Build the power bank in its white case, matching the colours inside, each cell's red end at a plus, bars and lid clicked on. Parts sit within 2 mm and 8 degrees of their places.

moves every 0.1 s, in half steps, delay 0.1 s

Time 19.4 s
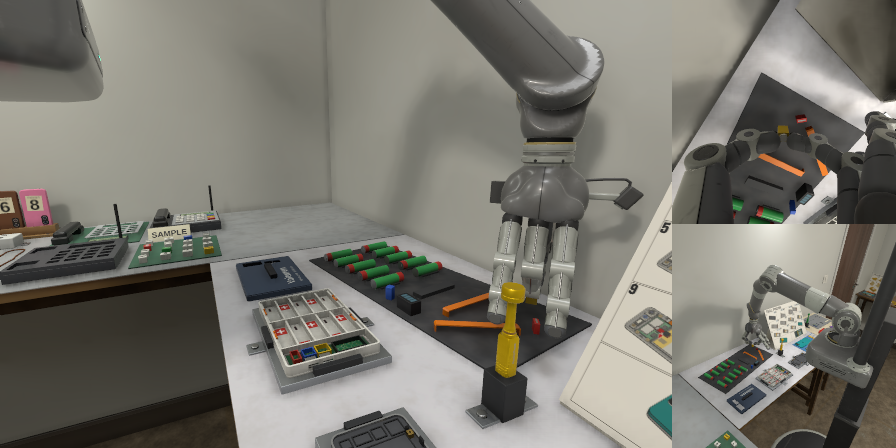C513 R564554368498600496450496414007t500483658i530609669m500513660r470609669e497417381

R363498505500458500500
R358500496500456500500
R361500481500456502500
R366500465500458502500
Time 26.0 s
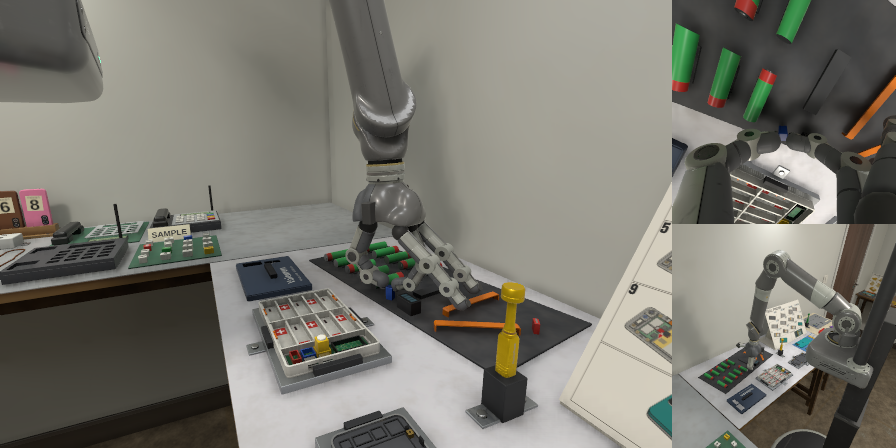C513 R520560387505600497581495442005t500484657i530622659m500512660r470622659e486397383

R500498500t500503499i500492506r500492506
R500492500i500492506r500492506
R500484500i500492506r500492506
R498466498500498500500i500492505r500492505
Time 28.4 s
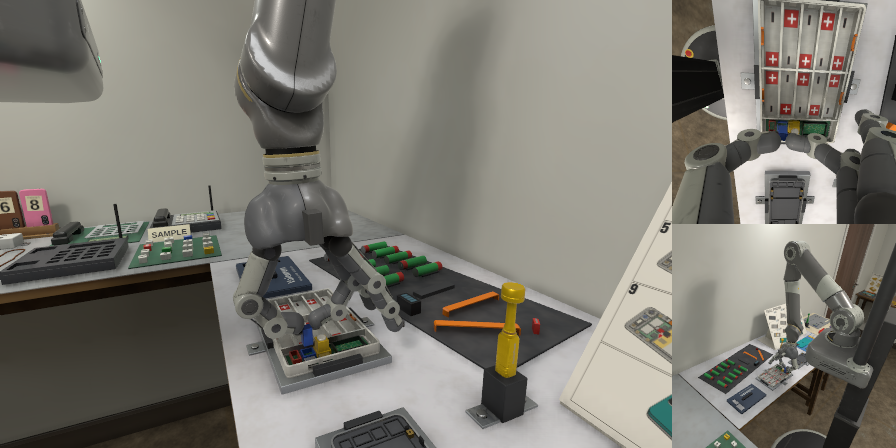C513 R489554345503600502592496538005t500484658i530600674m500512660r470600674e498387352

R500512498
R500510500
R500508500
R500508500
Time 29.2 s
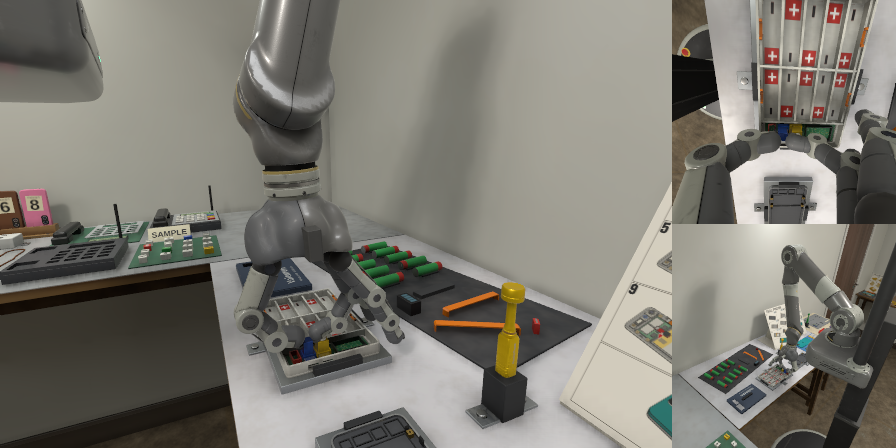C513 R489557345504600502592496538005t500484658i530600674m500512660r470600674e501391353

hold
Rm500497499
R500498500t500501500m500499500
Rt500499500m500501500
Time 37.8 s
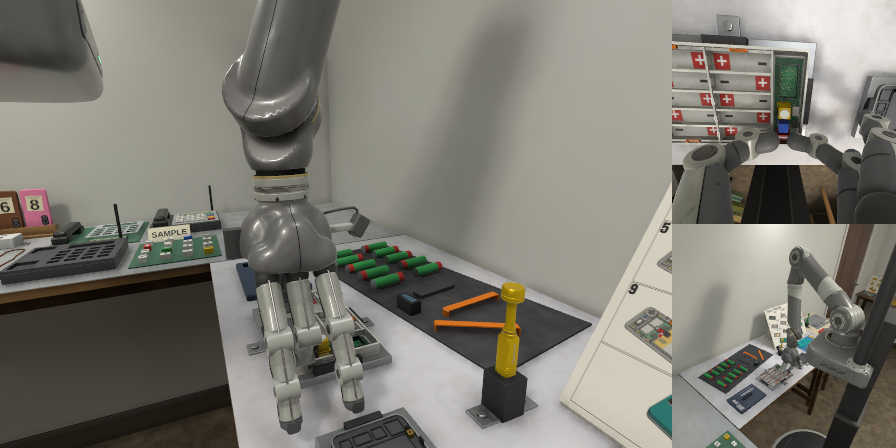C513 R485559343502600496537496407009t500482658i530602673m500514660r470600674e507394338

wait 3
R500500500t500502499m500498499
Rt500499500m500499500
R500498500t500498500m500502500
Rt500497500m500503500
R500490500t500494500i500505497m500508500r500506497
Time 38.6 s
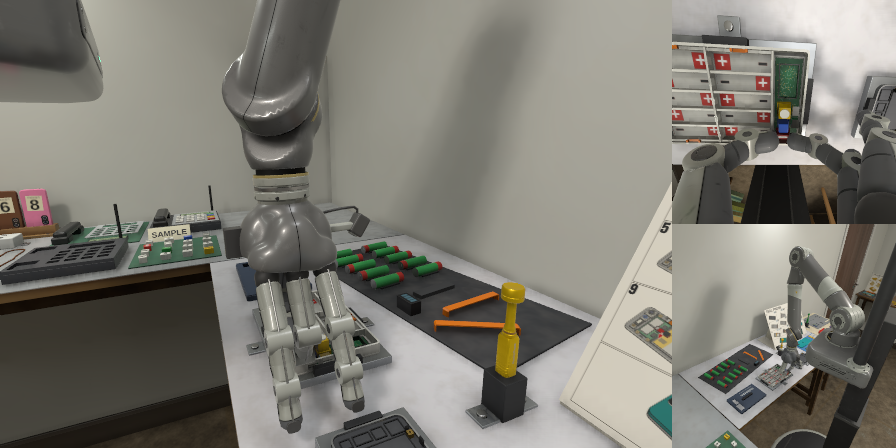C513 R485559343502600496537496407011t500481658i530602673m500515660r470600674e506394338

R502480500500496500500i500514491r500515491
R511474508500480500500t500497500i500516489r500516489
R523476520500460500500i500515489r500513490
R551484546500432500500i500510492r500511491
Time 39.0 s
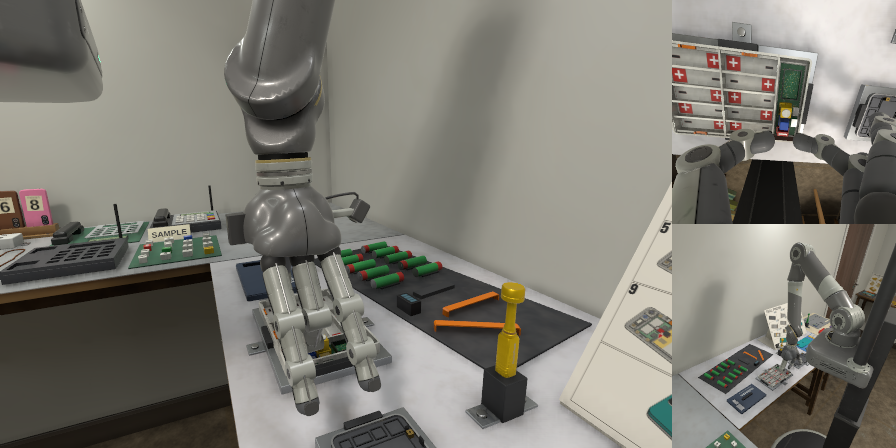C513 R488554345503600497551496414022t500476658i530617663m500522660r470616664e502387342

R579494569498406500500i500507494
R596500585498396500500r500505496
R603500592498396500500r500503498
R604500590500396498500i500501499
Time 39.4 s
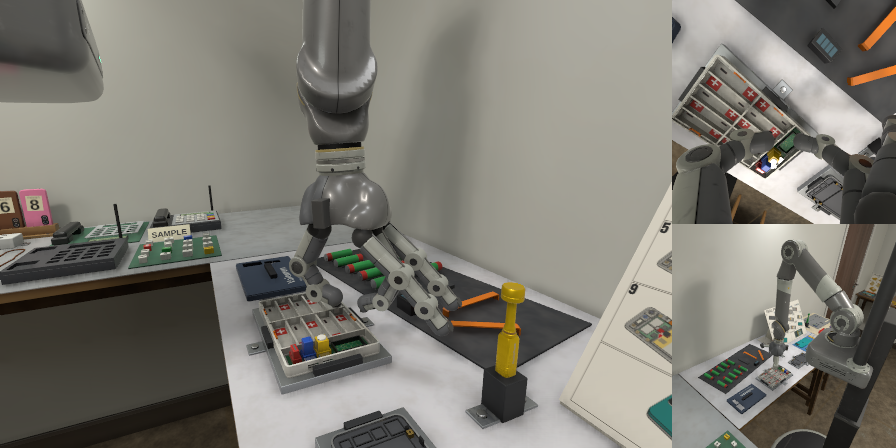C513 R508553363504600499597496475022t500476658i530624657m500522660r470624657e494386361

R597502583500398498500
R574510560500414498500
R546518539500434498500
R521522518502462498500
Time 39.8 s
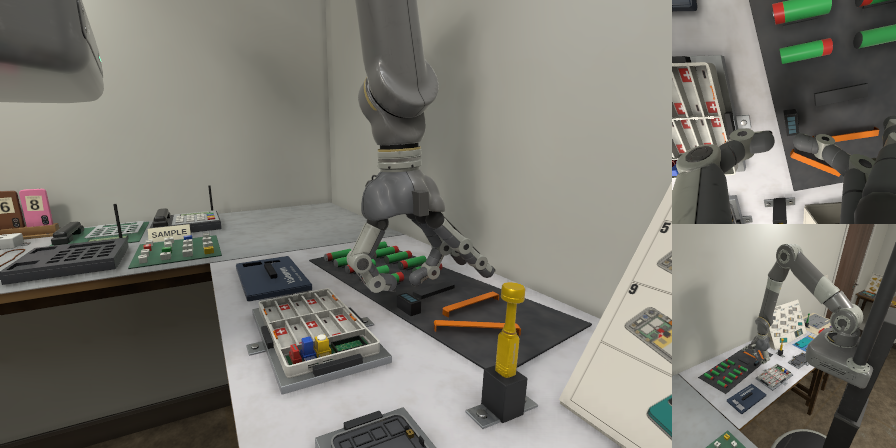C513 R525555377505600502591495541022t500476658i530624657m500522660r470625657e497392362

R507522505502488500500
R500514500
hold
hold
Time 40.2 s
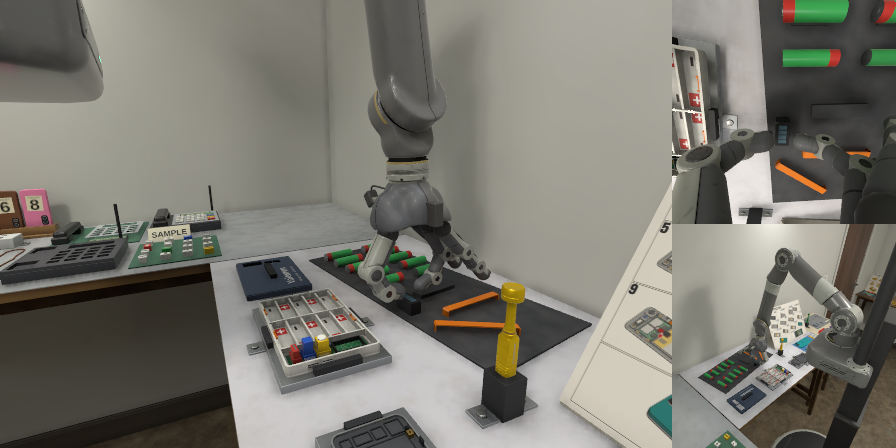C513 R526559378504600503589495546022t500476658i530624657m500522660r470625657e499395362

R500500500500500498500
R500500500
R500504500
R500508498
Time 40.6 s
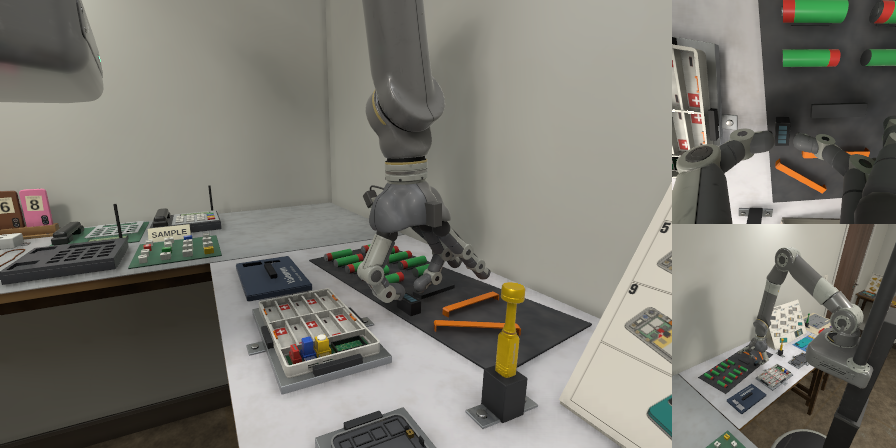C513 R526559378505600503589494546022t500476658i530624657m500522660r470625657e499395362

R500512498
R500510498
R500506500
hold
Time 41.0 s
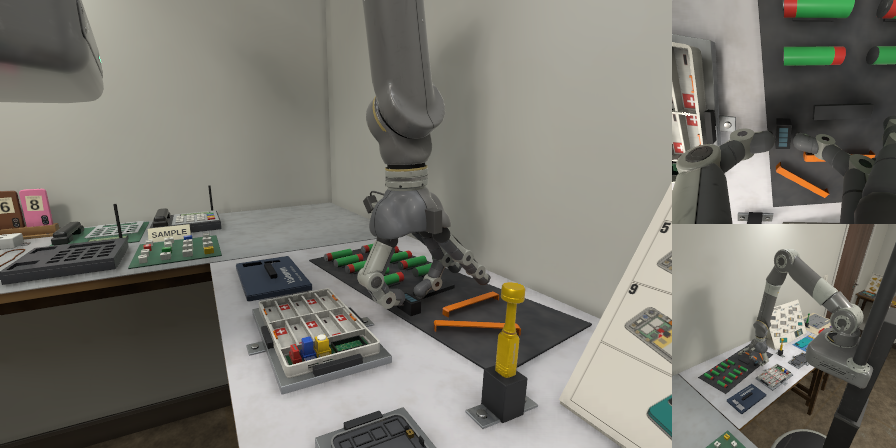C513 R526561377505600503589494546022t500476658i530624657m500522660r470625657e500397363

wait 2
Rt500505500m500495500
hold
Rm500495500
Rt500504500m500495500
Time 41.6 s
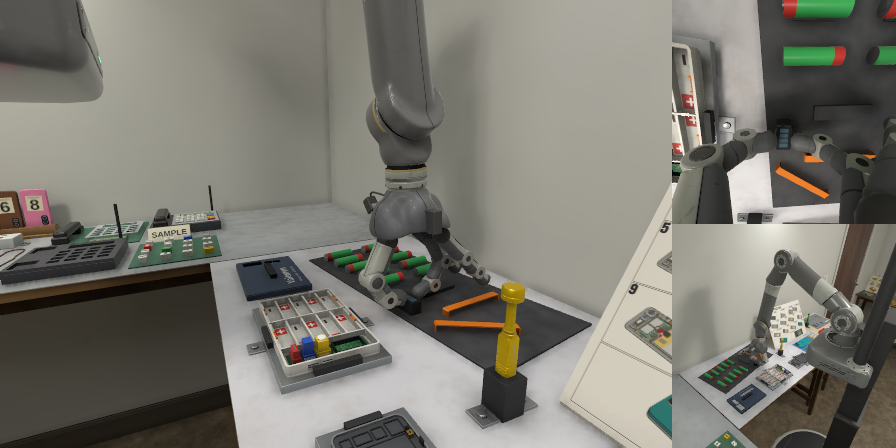C513 R526561377505600503589494546015t500480658i530624657m500518661r470625657e500397363

Rt500499499i500500501m500498498
Rt500501498i500495504m500495497r500496503
R500500500i500493506r500492507
Rt500503499i500492506
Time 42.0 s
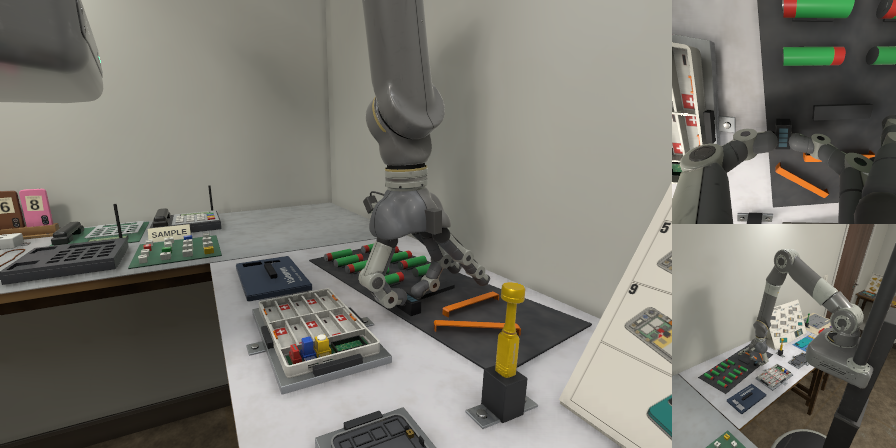C513 R526561377505600503589494546013t500480657i530622659m500516659r470622659e500396363

R500494500i500492506r500492506
R500486500i500492506r500493505
R498476498500506500500i500492505m500496499r500494504
R495466493500516500500i500492505r500493505
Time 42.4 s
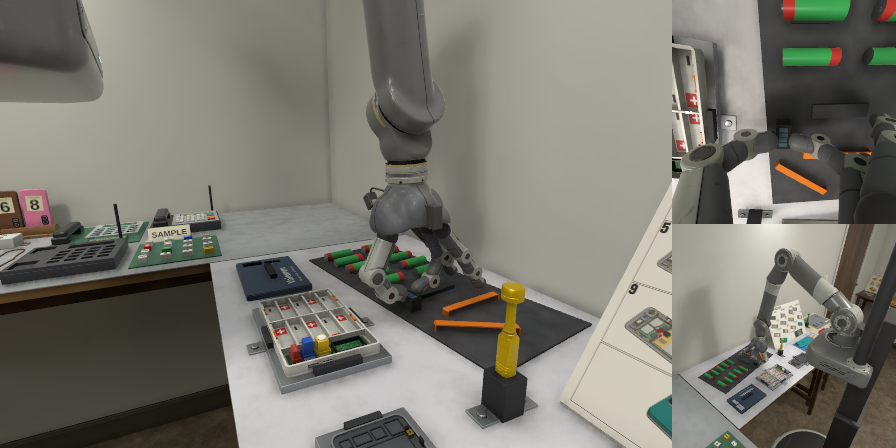C513 R526558377505600503590494544013t500480658i530611667m500516660r470612667e498394362

R485468483500538502500i500492505r500492505
R471482468500566502500
R458494452500586502500t500503498i500494504m500495498
R446498437500594502500r500497501
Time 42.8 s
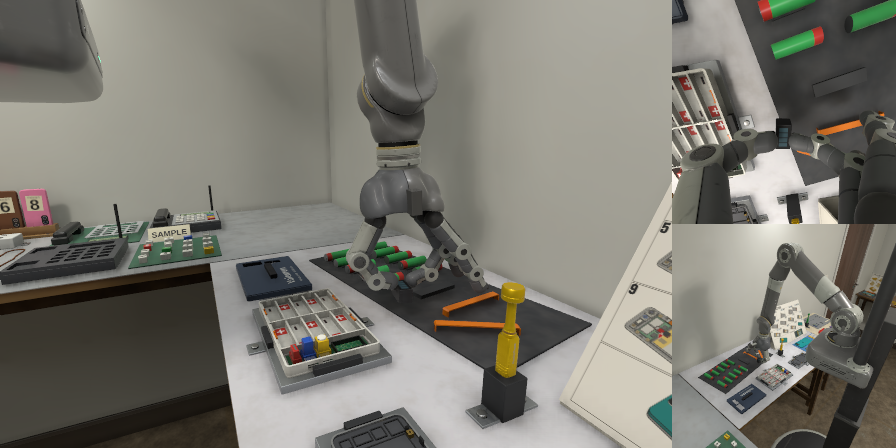C513 R519553371505600500600495499013t500480658i530603672m500516660r470605672e494388362

R442500428500596502500r500497501
R440500426500596502500i500498501r500496502
R443502433500594500500
R453502445500592500500
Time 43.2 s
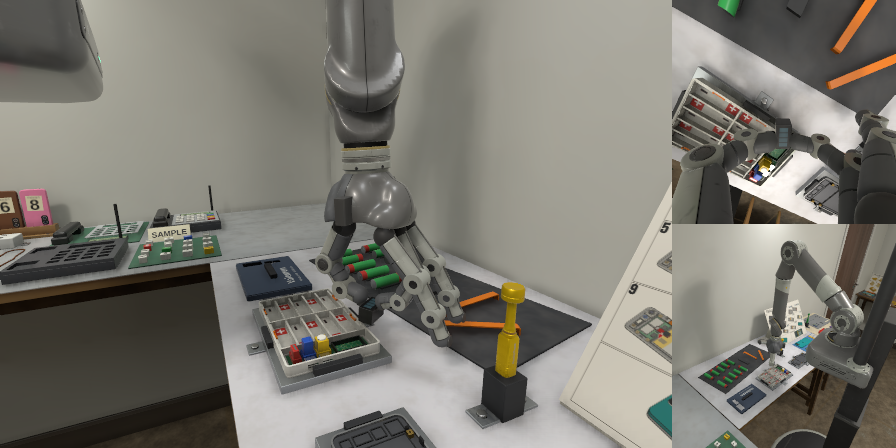C513 R506553355503600498572496431013t500480658i530600674m500516660r470601673e496386355

R467502459500574502500
R482502476500546502500
R489504492500524502500
R496502497500508500500
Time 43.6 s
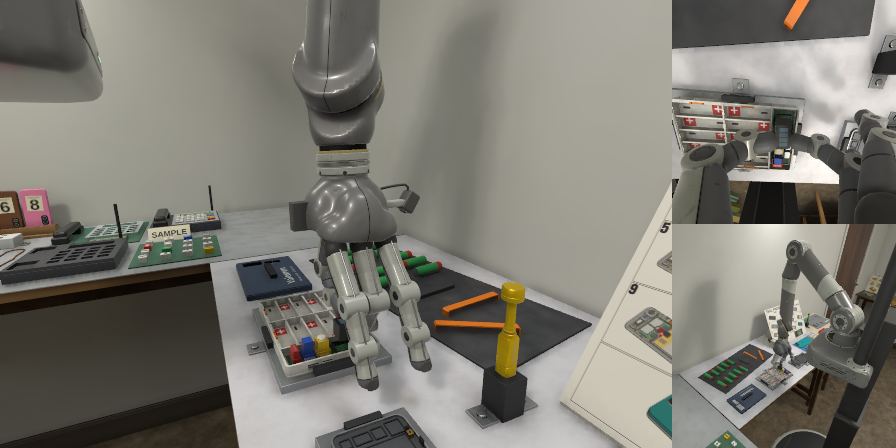C513 R501554349501600497538497408013t500480658i530600674m500516660r470600674e499386348

hold
hold
hold
R500506502494500499500
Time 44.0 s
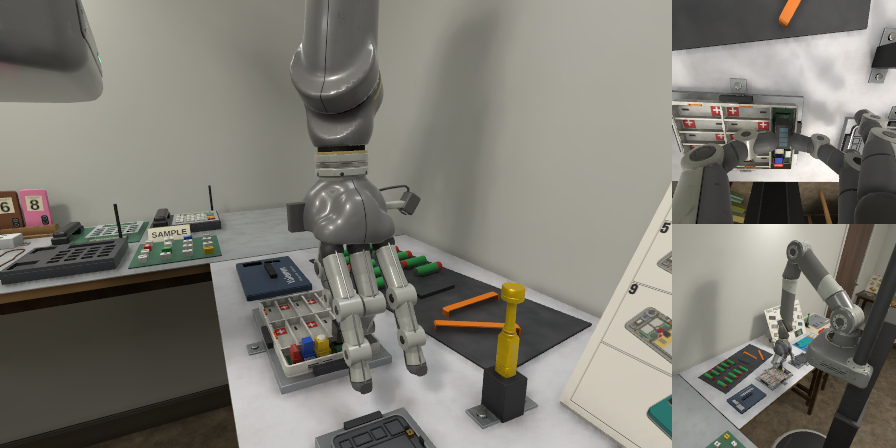C513 R501554349501600497538497407013t500480658i530600674m500516660r470600674e499386348

R500510502491500496500
R500512502
R500510500
R501508496
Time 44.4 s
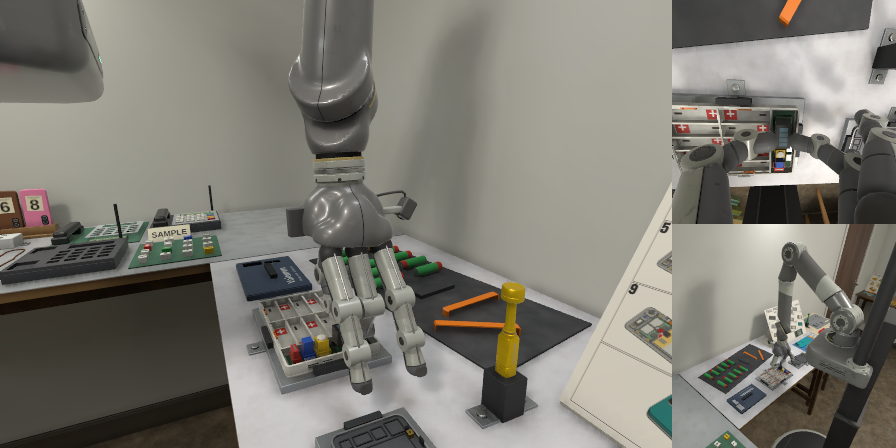C513 R501556349503600493538492408013t500480658i530600674m500516660r470600674e499388354

R500508498
R500508502
hold
R500502500
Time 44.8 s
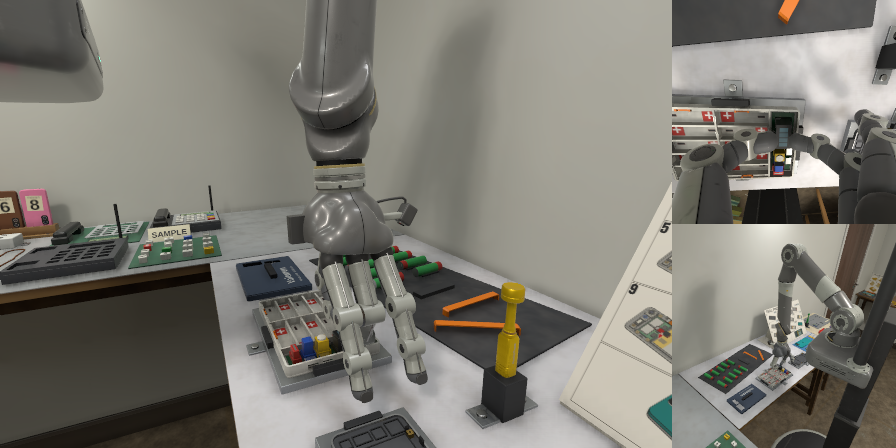C513 R501558349503600493538492408013t500480658i530600674m500516660r470600674e500390354

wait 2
R500500500
Rt500502499m500496498
Rt500501500m500499500
R500498500t500499500m500501500
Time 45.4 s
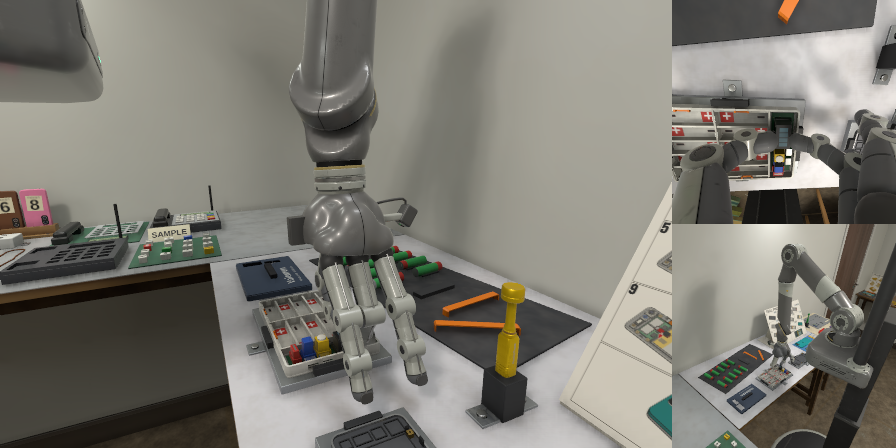C513 R501558349503600493538492408013t500480658i530600674m500516660r470600674e500390354

Rt500498500m500502500
R500498500t500496500m500504500
R500490500t500495500i500510494m500506500r500510494
R500482502i500516490r500516490
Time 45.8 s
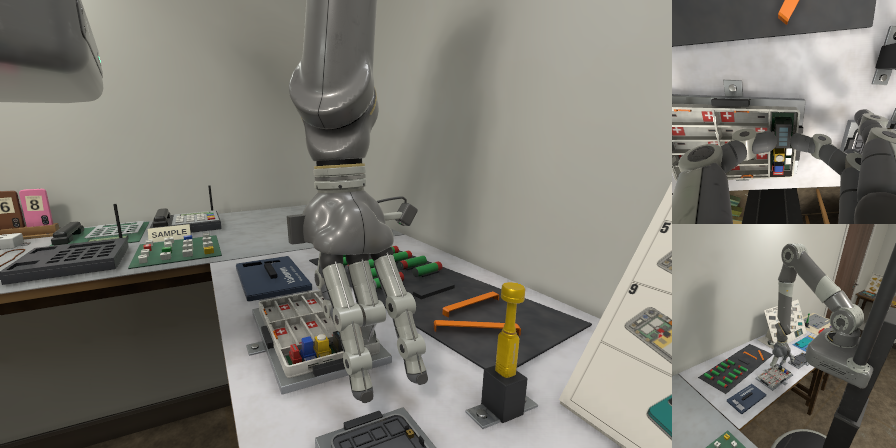C513 R501557349503600493538492408019t500477658i530601673m500520660r470602673e499389354

R502480513498498500500t500498500i500516490r500516490
R505482529i500514490r500514490
R508490556498496498500i500510492r500510492
R512496577498496498500i500507494
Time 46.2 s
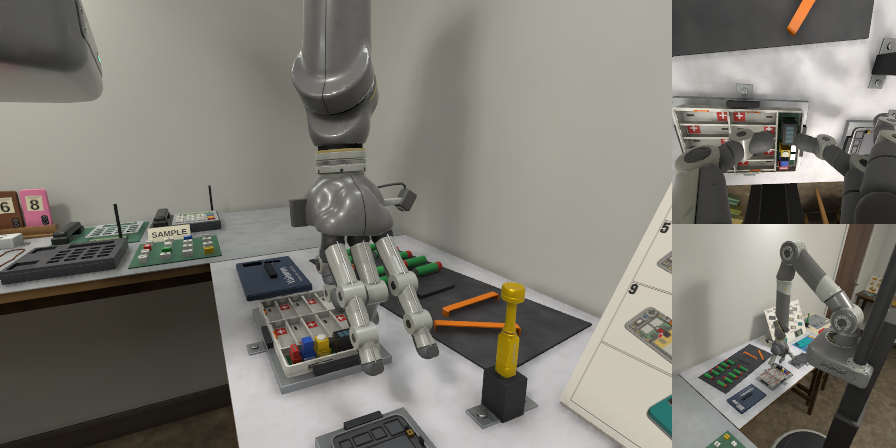C513 R502553356504600492539491409024t500475658i530620661m500523660r470620661e492386363

R514500590498496500500r500504497
R515500596498496500500i500502498r500502498e426516604
R517500597496496499500e429520591
R519500605496496497500
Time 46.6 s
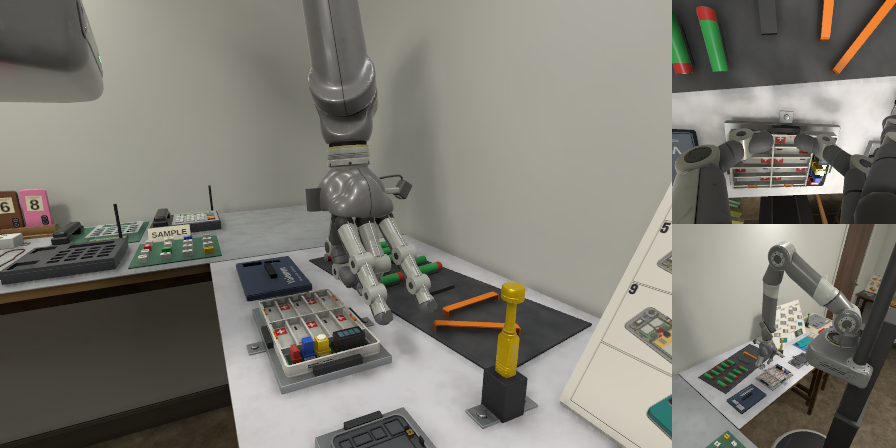C513 R506553377504599490542489410024t500475658i530624657m500523660r470624657e477389385

R520500615498496498500
R520500626498494498500
R521500628496494497500
R521500630
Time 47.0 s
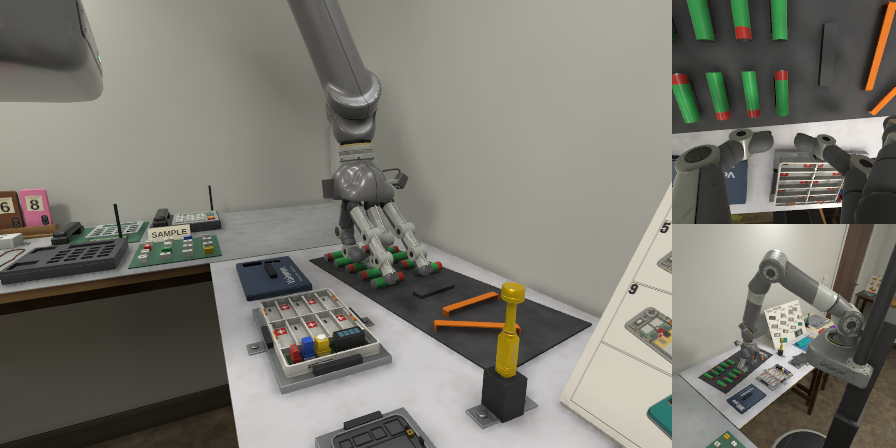C513 R511553404506599488545487412024t500475658i530624657m500523660r470624657e460398402

R521500630498494498500
R523500628498494498500
R521500628498494498500
R520500622498494498500
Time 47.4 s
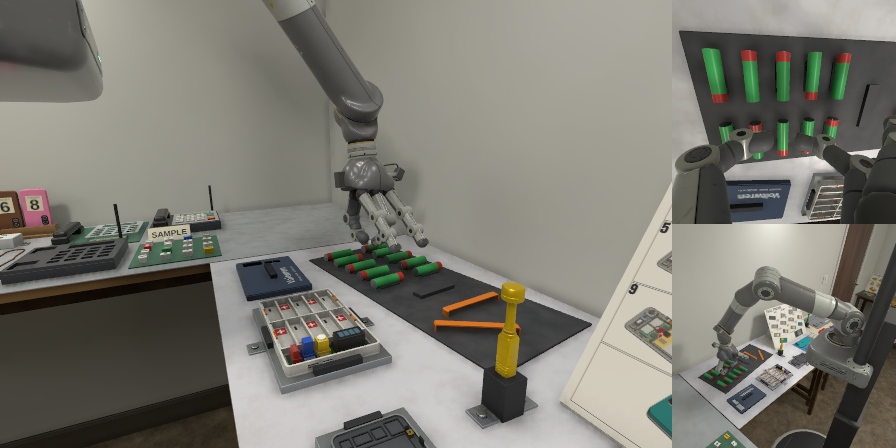C513 R516553433508599486548484414024t500475658i530624657m500523660r470624657e451412412

R518502611
R516514582500496498500
R509528550
R506530523502498500500
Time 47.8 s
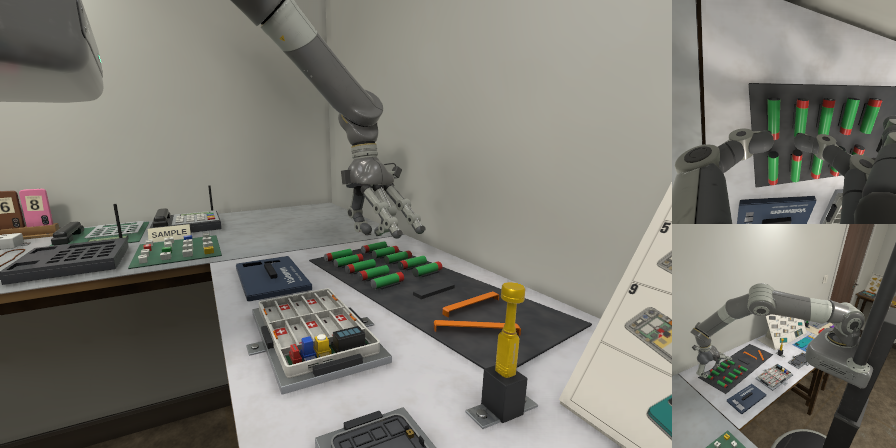C513 R519556452509598484550482415024t500475658i530624657m500523660r470624657e452427415

R505524507
R502514500
hold
hold
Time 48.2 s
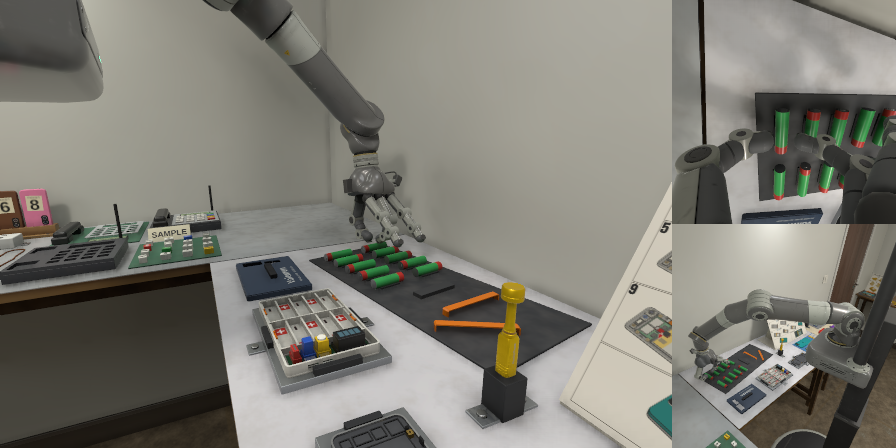C513 R519560453508599485551483415024t500475658i530624657m500523660r470624657e453430415

hold
R500504500t500503500m500497500
R500510500t500505500m500495500
R500516498m500495500
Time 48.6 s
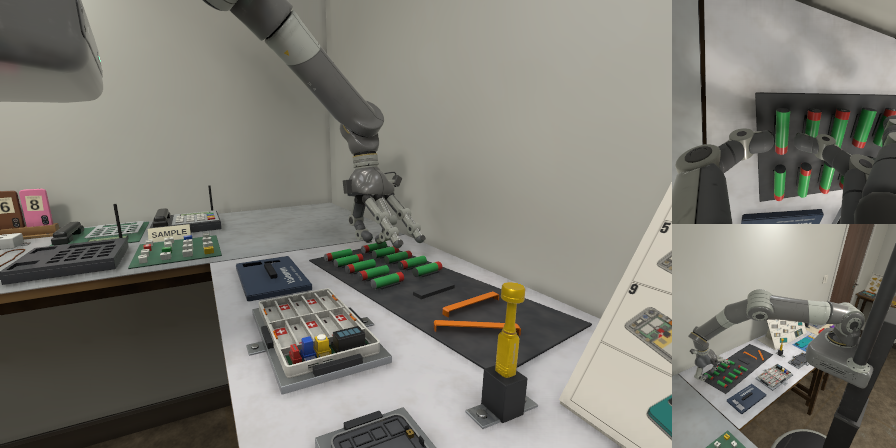C513 R519561453509599485551483415020t500477658i530624657m500520660r470624657e453431415

R500516498t500504500m500495500
Rt500503500m500495500
Rt500503500m500495500
Rt500503500m500495500
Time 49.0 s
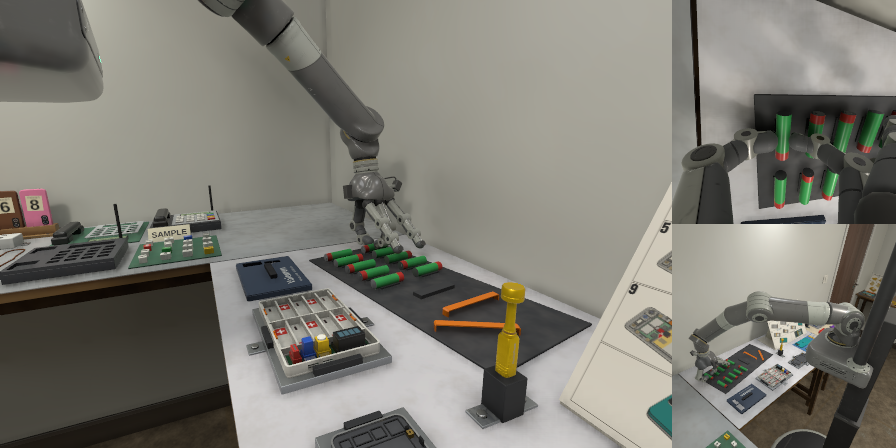C513 R519563453509599485551483415011t500481658i530624657m500515661r470624657e453432415

R500500500t500500499m500499499
Rt500501498i500496504m500497497r500496504
R500500500i500494505r500494505
R500492500t500503499i500493506m500496499r500493506
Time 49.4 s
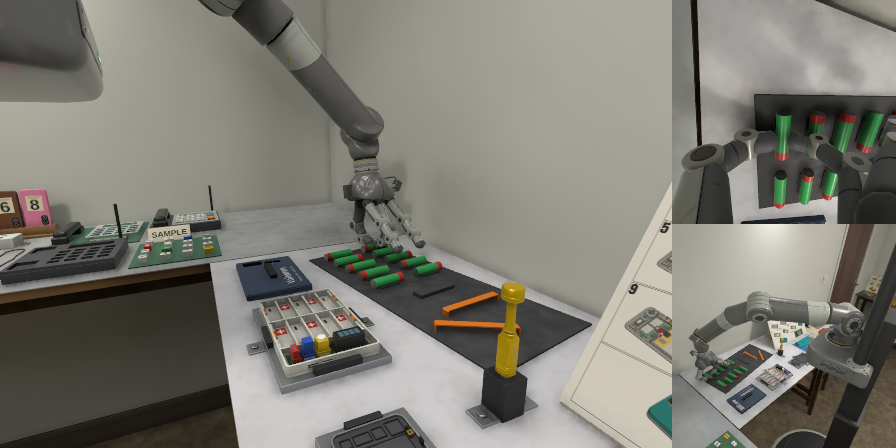C513 R519563453509599485551483415011t500480658i530622660m500514660r470622660e454432415

R500480500500498500500t500503499i500494505r500494505
R497462493500494500500i500494505r500493505
R495452483500486500500i500495503m500496498
R486462457498468502500i500498501
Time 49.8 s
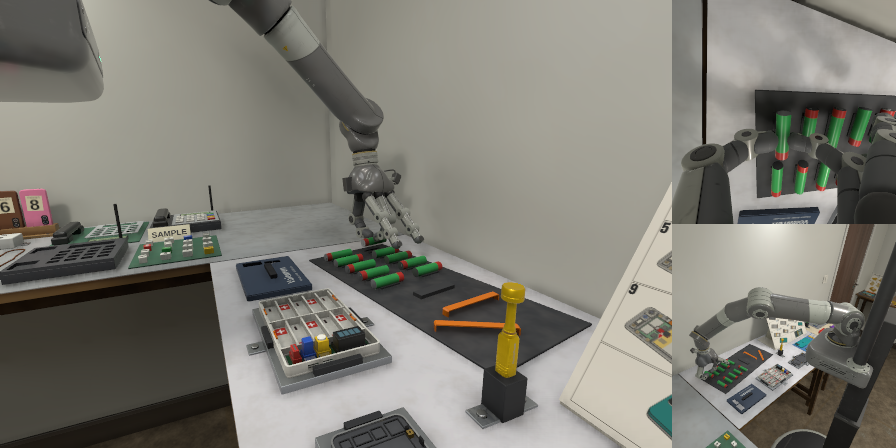C513 R519555451509599486555483418010t500481658i530614666m500514661r470613666e452424414

R475480426497452504500i500499500r500497502
R467492401497444506500i500498501
R463498381495442505500
R456500372495440503500
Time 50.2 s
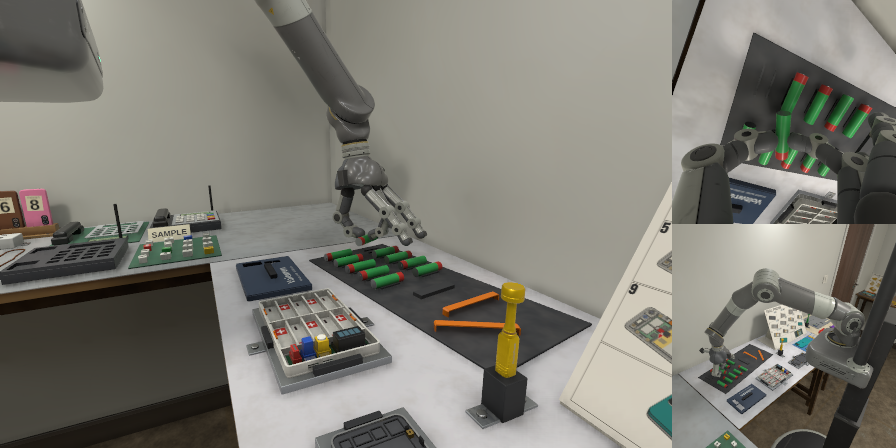C513 R512553430512599489584484448010t500481658i530612667m500514661r470611668e453405409

R455500370495440503500
R455500368493440505500
R457500368493438503500
R458500374493438503500
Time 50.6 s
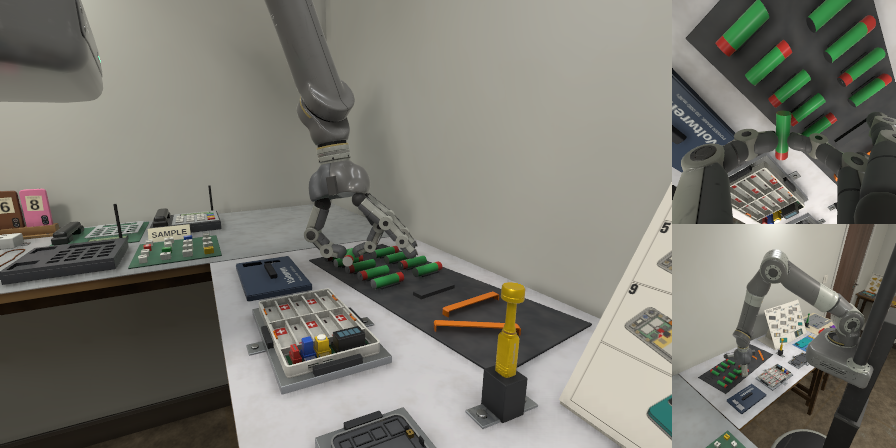C513 R502553401515599492599484495010t500481658i530611667m500514661r470610668e461391398

R459500381491442502500
R468504407493450503500
R479510437496458501500
R490514468496474501500
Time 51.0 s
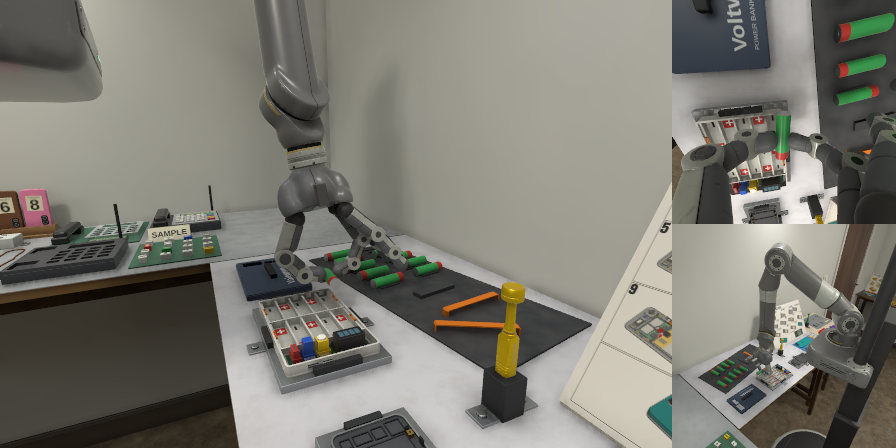C513 R494554381517598495593486535010t500481658i530611667m500514661r470610668e468389392

R496516489
R500512498498500500500
hold
hold
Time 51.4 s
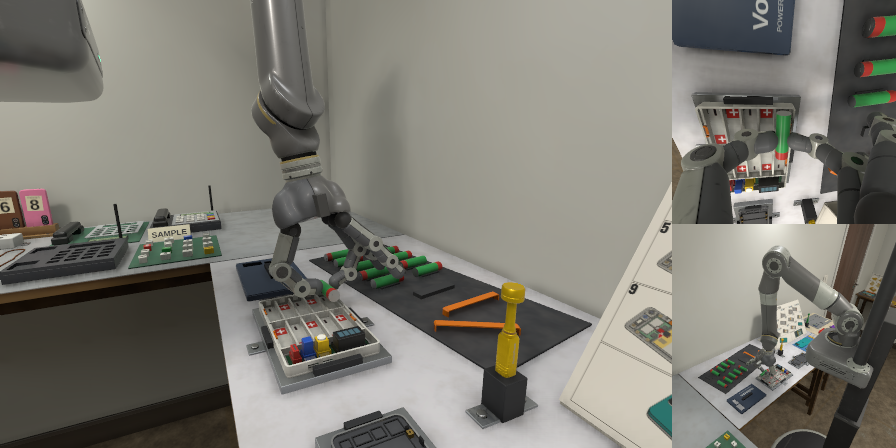C513 R494556379517598494591487539010t500481658i530611667m500514661r470610668e468391394

hold
R500504502
R502508500
R502508500504500501500
R500506500509500504500
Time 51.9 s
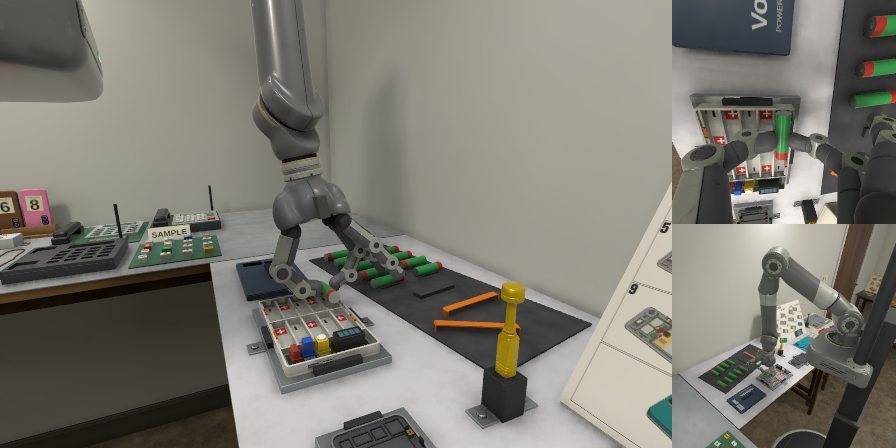C513 R494558379517598494591486539010t500481658i530611667m500514661r470610668e470392393

R501506496515500507500
R501506496517500507500
hold
R500500500504500501500
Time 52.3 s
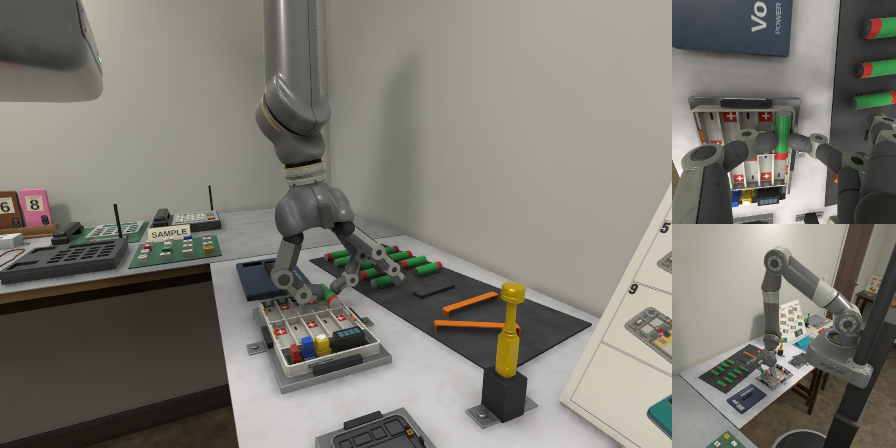C513 R494559379513599504592486537010t500481658i530611667m500514661r470610668e481392384

R500500502
hold
Rt500502499m500497498
Rt500501500m500499500
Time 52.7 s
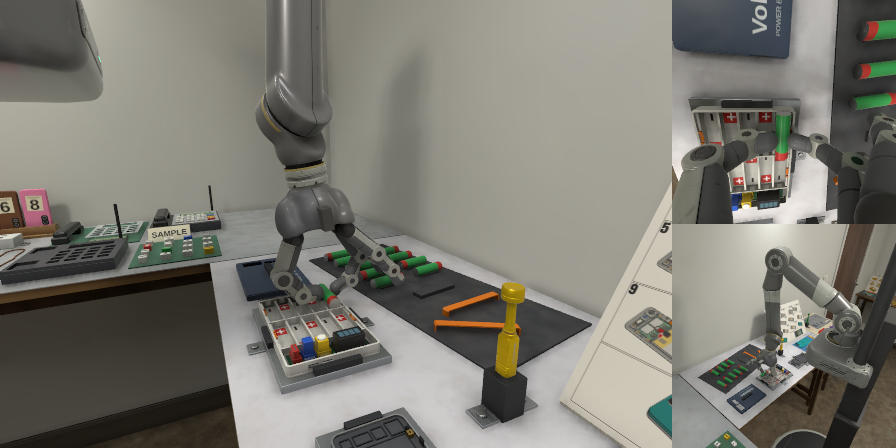C513 R494559379513599505592486537010t500481658i530611667m500514661r470610668e481392384

R502502500t500499500m500501500
Rt500498500m500502500
R502498500t500496500m500504500
R502488500t500495500m500505500
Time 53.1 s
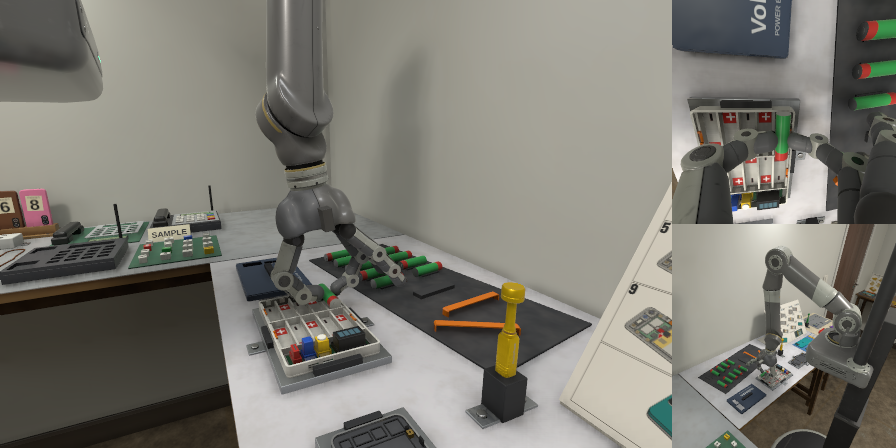C513 R494559379513599505592486537013t500480658i530611667m500515661r470610668e481392383

R506476503t500494500i500507496m500507500r500507495
R519476508t500497500i500510493r500510492
R528486511t500499500i500510492r500511492
R523496508502500500500r500508494
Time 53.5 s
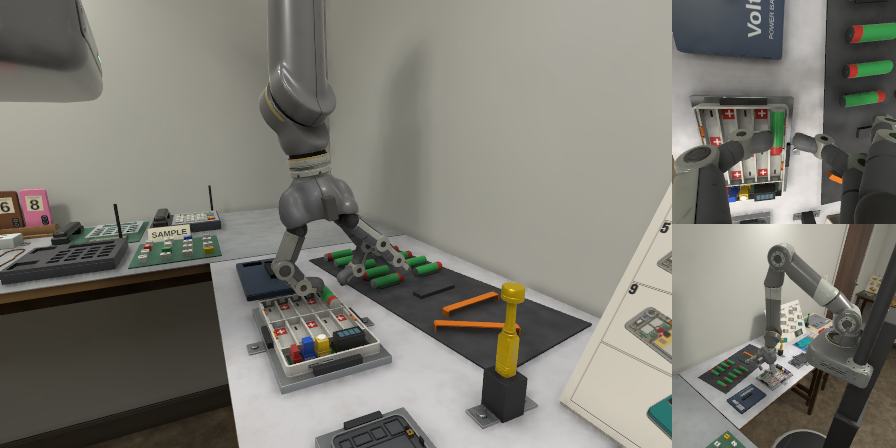C513 R497555380513599505592486537024t500475658i530619662m500522661r470617663e481388380

R511504504i500503497r500505496
R504512503m500500499
R500520502i500503497
R500522500i500503497r500502498
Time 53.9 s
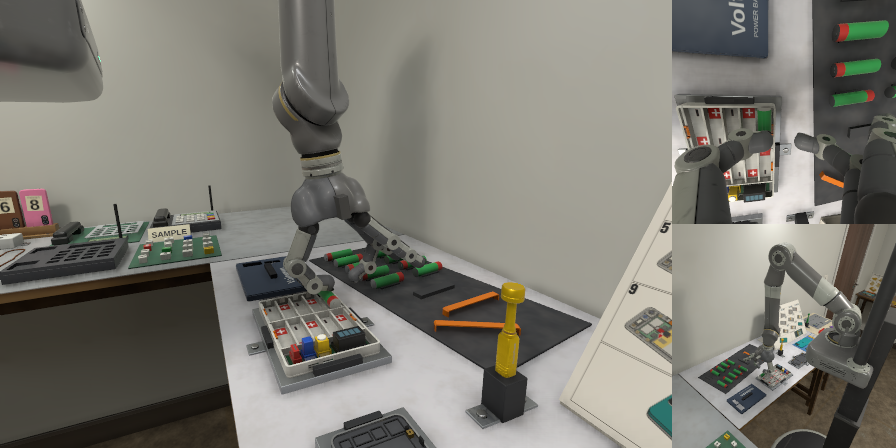C513 R500556381513599506592486537024t500475657i530617663m500523660r470623659e483390380

R500522500
R500516500500500500500i500505496r500503497
hold
Rt500497504
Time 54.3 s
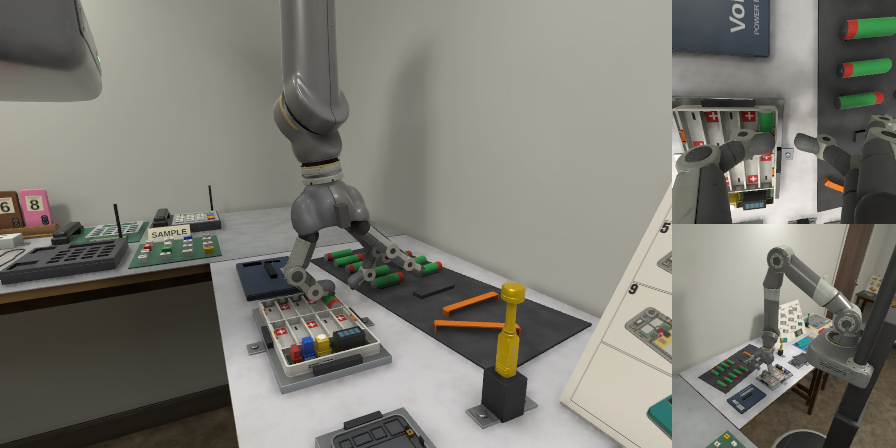C513 R499558381512599505592487537022t500478655i530617664m500523660r470622659e484391380

Rt500496505i500505496
Rt500495506i500505496r500504496
R502500502t500495506
R504490503500502498500t500494507
